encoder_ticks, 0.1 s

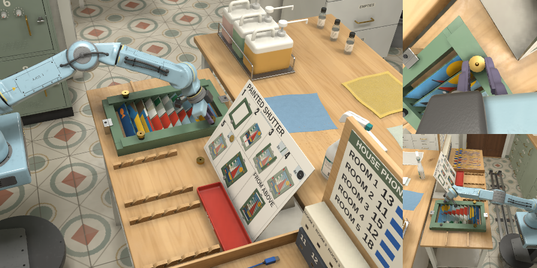R joints -7 67 -41 51 26 48 -11, 833 -142 908, 47 -24 -85, -45 -89 0, 25. Torso joints 495. Base. Camera 329 -1312 1968, 28 69 -67, 93 -36 2
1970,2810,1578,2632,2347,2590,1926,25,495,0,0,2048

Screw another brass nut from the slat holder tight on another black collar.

1953,2841,1515,2591,2325,2640,2036,0,495,0,0,2048
